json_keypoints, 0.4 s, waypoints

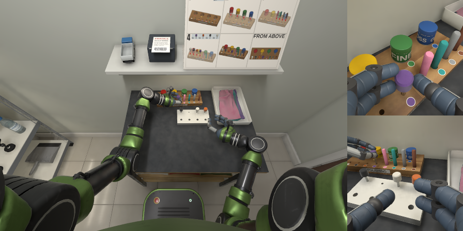R 501 -215 125, 89 32 -31, 34 -94 0, 22, tips 0 -21 146, 12 19 147, -12 19 147. L 697 -27 75, 64 -54 -55, -67 -74 -4, 16, tips 0 17 145, 12 -16 147, -12 -17 147. Base. Head 0 57. Camera 103 -1 787, 54 0 -84, 0 -100 0
{"right": {"points": [393.7, -253.4, 162.4, 493.8, -194.6, 125.3, 508.2, -234.5, 125.2], "thumb": [0.0, -20.7, 146.0], "index": [11.5, 18.7, 146.6], "middle": [-11.5, 19.0, 146.8]}, "left": {"points": [620.3, 38.1, 140.2, 684.9, -40.3, 73.9, 708.9, -13.5, 75.4], "thumb": [0.0, 16.7, 145.2], "index": [11.5, -15.6, 146.5], "middle": [-11.5, -17.2, 146.9]}, "base": [0.0, 0.0, 0.000], "head": [-0.001, 1.000]}

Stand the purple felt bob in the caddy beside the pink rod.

{"right": {"points": [393.8, -253.5, 162.3, 493.8, -194.5, 125.2, 508.4, -234.7, 125.1], "thumb": [0.0, -20.8, 146.0], "index": [11.5, 18.8, 146.5], "middle": [-11.5, 19.1, 146.7]}, "left": {"points": [620.3, 37.5, 130.4, 689.7, -35.5, 64.4, 704.1, -19.5, 65.3], "thumb": [0.0, 11.8, 143.7], "index": [11.5, -12.0, 145.3], "middle": [-11.5, -12.5, 145.4]}, "base": [-0.1, 0.1, 0.000]}
